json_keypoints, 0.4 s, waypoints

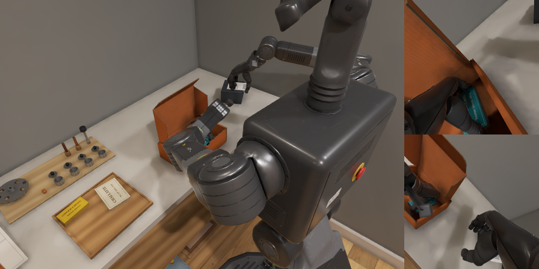R 503 -346 1016, -1 -2 -100, 94 35 -2, 47, tips 15 16 124, 21 77 126, 4 78 126, -12 79 122, -27 81 109. L 526 -136 849, -1 0 -100, -99 -15 1, 94, tips 14 10 124, 21 -100 126, 4 -97 126, -13 -98 122, -27 -96 107. Base. Camera -191 443 1639, 59 -48 -64, -66 -75 -5
{"right": {"points": [504.3, -343.3, 1136.4, 471.5, -357.2, 1017.1, 534.3, -334.1, 1015.9], "thumb": [15.4, 15.8, 124.5], "index": [20.8, 77.3, 125.8], "middle": [4.0, 78.2, 125.5], "ring": [-12.3, 78.5, 121.5], "little": [-27.2, 80.7, 109.4]}, "left": {"points": [526.8, -135.9, 968.7, 469.6, -144.6, 849.3, 581.9, -127.6, 848.2], "thumb": [14.3, 9.9, 123.6], "index": [21.1, -100.0, 125.9], "middle": [3.7, -97.4, 125.6], "ring": [-12.6, -97.8, 121.6], "little": [-27.3, -95.8, 106.6]}, "base": [0.0, 0.0, 0.000]}

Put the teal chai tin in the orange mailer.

{"right": {"points": [504.3, -343.5, 1136.3, 471.5, -357.4, 1016.9, 534.5, -334.2, 1015.7], "thumb": [15.5, 15.5, 124.5], "index": [20.7, 77.4, 125.8], "middle": [4.0, 78.1, 126.0], "ring": [-12.3, 78.3, 121.5], "little": [-27.2, 80.6, 109.4]}, "left": {"points": [526.6, -135.0, 957.7, 476.5, -142.7, 838.1, 574.8, -127.8, 837.3], "thumb": [13.3, -11.1, 127.6], "index": [20.9, -90.8, 128.0], "middle": [4.0, -92.2, 126.1], "ring": [-12.4, -94.5, 122.0], "little": [-27.7, -97.2, 106.0]}, "base": [-0.1, -0.2, 0.000]}
